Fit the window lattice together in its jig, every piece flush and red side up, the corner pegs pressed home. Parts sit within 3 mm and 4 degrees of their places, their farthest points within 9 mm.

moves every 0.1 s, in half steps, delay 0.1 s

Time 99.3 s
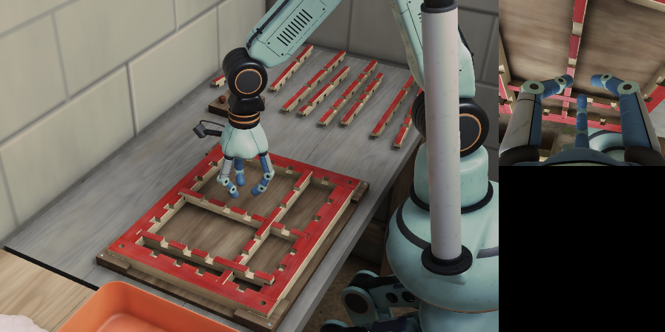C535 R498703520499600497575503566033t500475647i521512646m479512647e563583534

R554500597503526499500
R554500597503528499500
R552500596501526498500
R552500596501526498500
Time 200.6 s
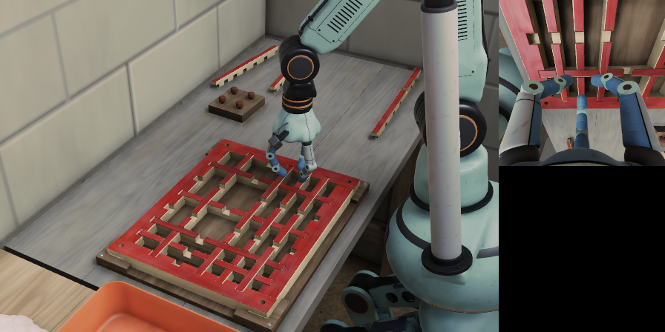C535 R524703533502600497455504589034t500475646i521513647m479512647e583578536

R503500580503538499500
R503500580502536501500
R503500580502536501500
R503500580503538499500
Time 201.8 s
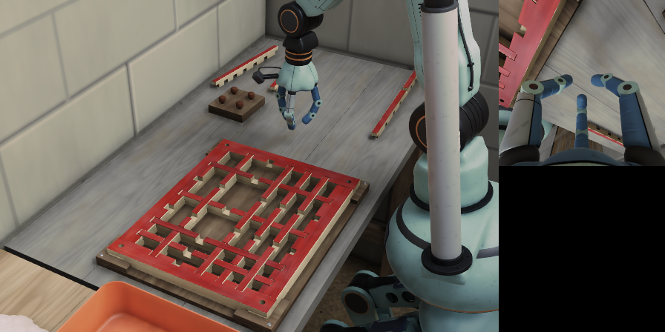C535 R528703585500600498538502592034t500475646i521513647m479512647e573580542

R504500578501536498500
R504500578501536498500
R504500578503538499500
R506500579503538499500
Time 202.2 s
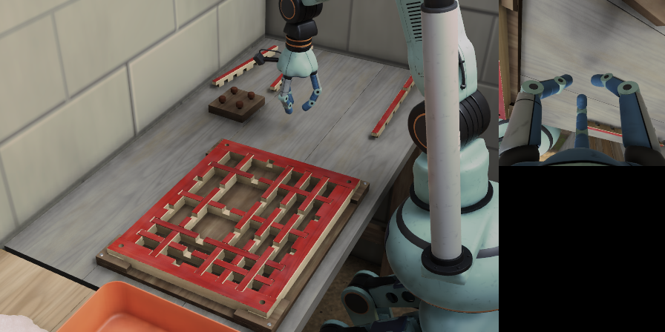C535 R529703602500600498562502578034t500475646i521513647m479512647e569583550

R504500578502538501500
R504500578502538501500
R506500579501538498500
R505500576501538498500
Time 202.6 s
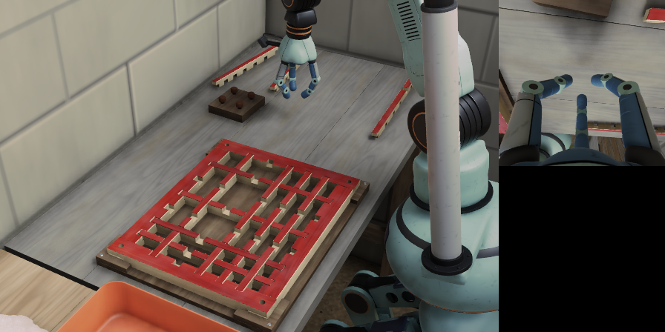C535 R530703617499600499580502560034t500475646i521513647m479512647e566588560

R504500578502538501500
R504500578502536501500
R504500578501536498500
R504500578501538498500
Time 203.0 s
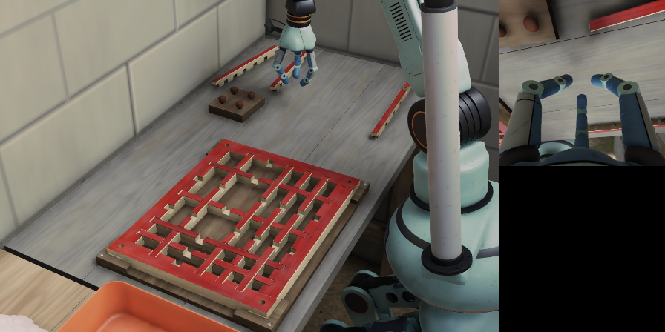C535 R531703636499600499595501531034t500475646i521513647m479512647e564594570

R504500578502538501500
R504500578502538501500
R506500579501538498500
R504500578501538498500
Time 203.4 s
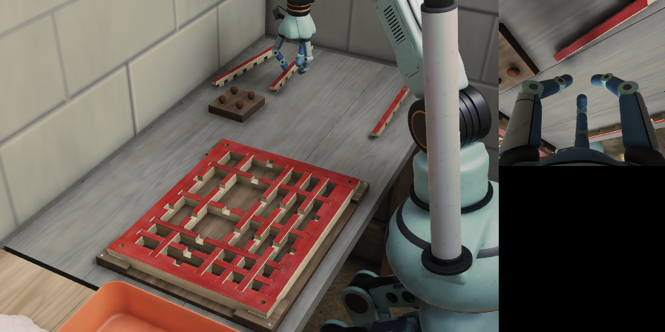C535 R532703653499600499600501503034t500475646i521513647m479512647e562602581

R505500576502538501500
R504502578502538501500
R505506576500536500500
R504514571500532500500
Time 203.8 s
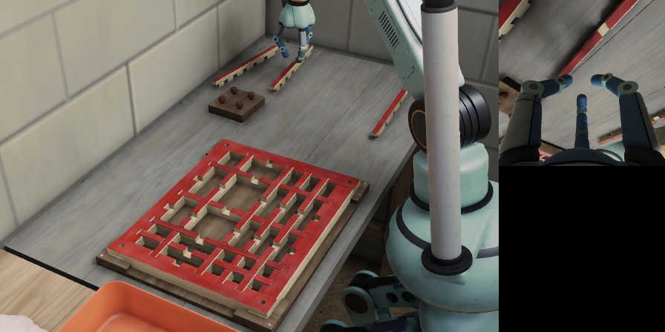C535 R534703670500600499597500474034t500475646i521513647m479512647e562613593

R502528549503524499500
R501536526503514499500
R499528511502506501500
R500516504500502500500
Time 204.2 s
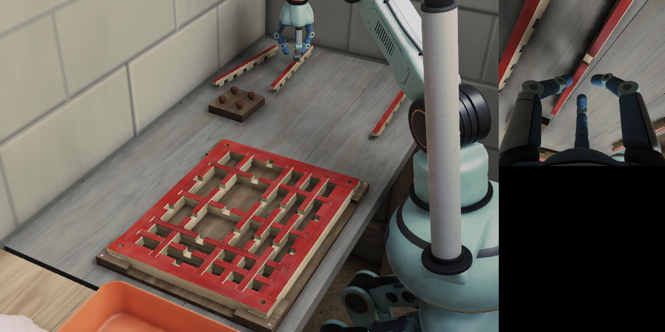C535 R535708681500600500590499457034t500475646i521513647m479512647e562625601

R500508500
hold
R500502500
hold
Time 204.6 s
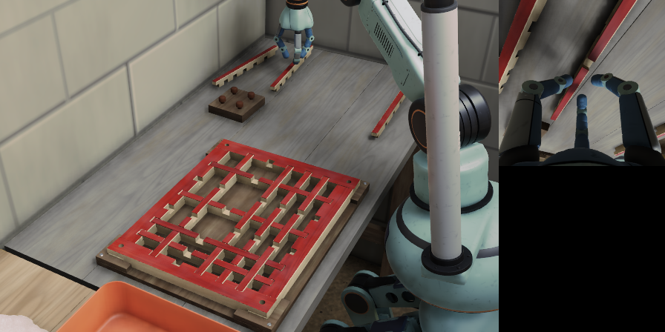C535 R534711681501600500590499456034t500475646i521513647m479512647e562626602

hold
hold
R500510500
R500522500
R499528502
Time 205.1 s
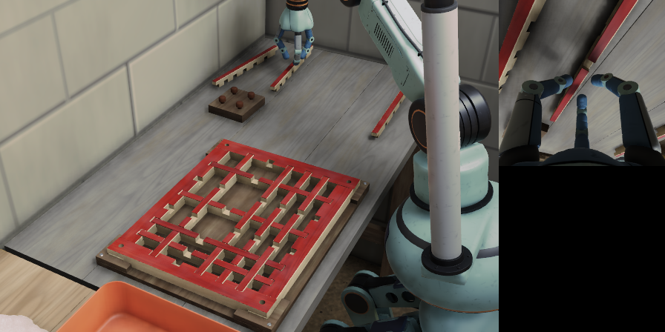C535 R535712682501600500590499456034t500475646i521513647m479512647e562626602

R499526502
R500520500
R500514500
R500508500
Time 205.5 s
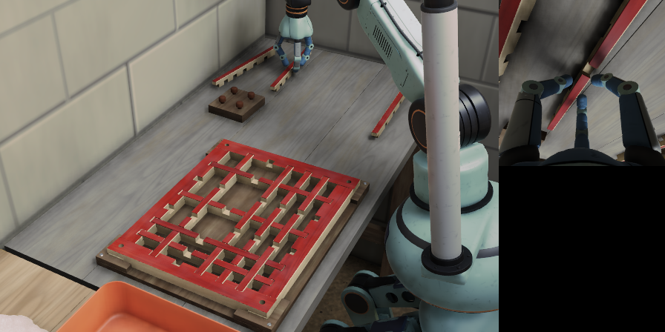C535 R535718682501600500590499456034t500475646i521513647m479512647e561629603

hold
hold
hold
Rt500511501i490494500m510494500
hold
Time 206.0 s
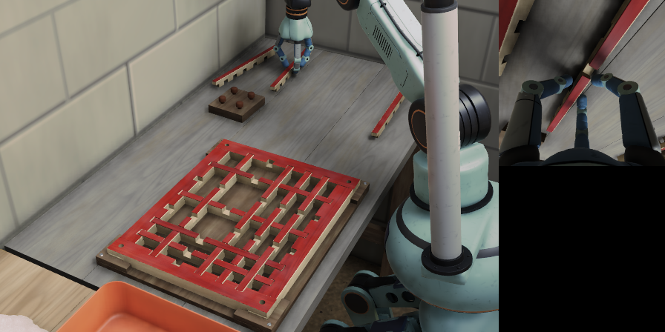C535 R534718682500600500590499456033t500475646i521513647m479512647e561629603

Rt500504500i497498499m503498499
Rt500503497i495496496m506496496
Rt500506495i492494494m509494494
Ri493495496m507495496
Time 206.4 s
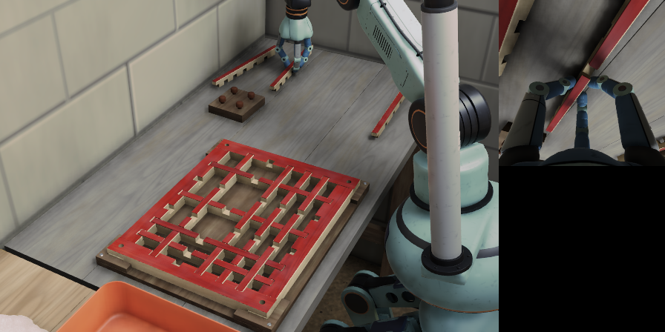C535 R535718682500600500590499456020t500481647i514509646m486509646e561629603

Rt500508497i495496498m505495498
Ri497496499m503495498
Rt500507498i495496498m506495497
hold
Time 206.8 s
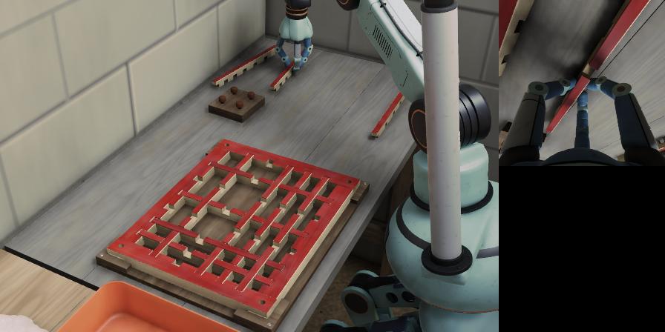C535 R535718682500600500590499456017t500482646i513509645m487509646e561629603

hold
R500472500
R499444497
R498424483500496500500
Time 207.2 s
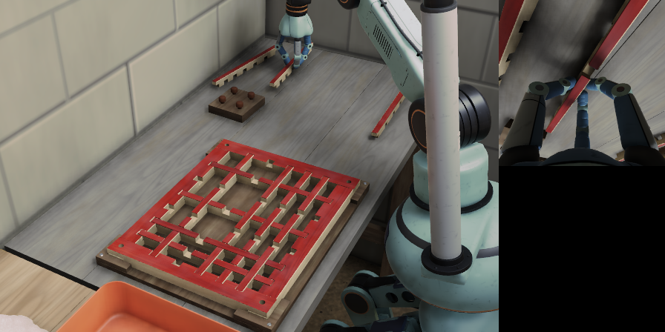C535 R534714682500600500590499456016t500481647i512509645m488508645e561628603

R495420460500490500500
R486446430500482500500
R482476405499474502500
R479494394499470502500
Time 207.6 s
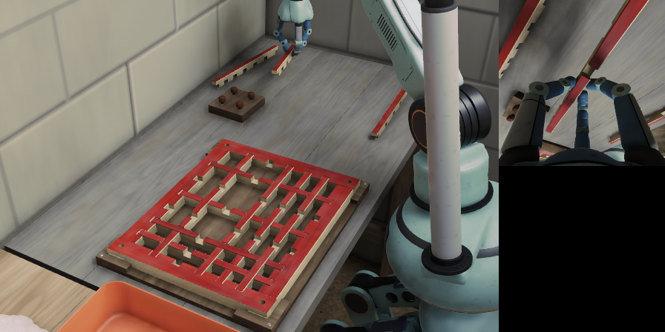C535 R532701671500600500594500465016t500481647i511509645m489508645e562615594

R480498393500470500500
R480500393500470500500t500507497i496495498m504495498
R480500393499470502500
R480500393497470501500
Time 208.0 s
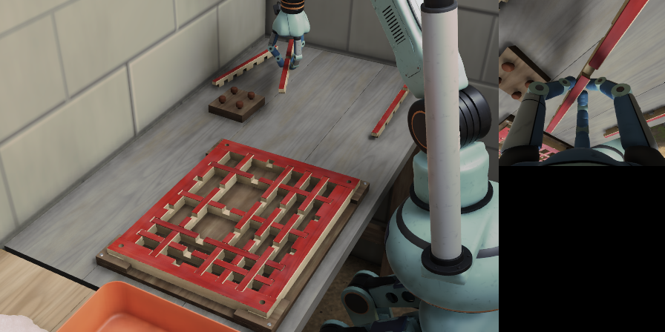C535 R528701650499600501599501484015t500481647i511508645m489508645e561600578

R480500393497470501500
R480500393499472502500
R479500394499472502500
R479500394497470501500
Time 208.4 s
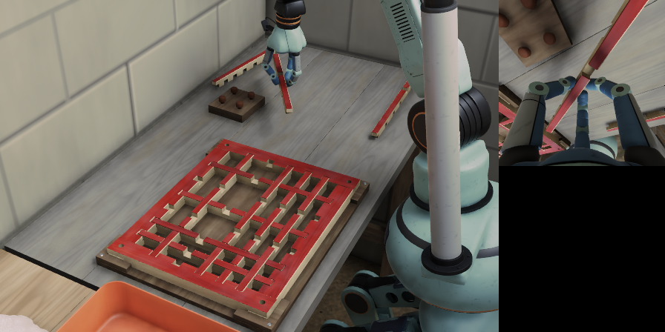C535 R523701624498600500600502509015t500481647i511508645m488508646e563591564

R481498395497470501500
R480498393497470501500
R480500393499470502500
R479500394499472502500
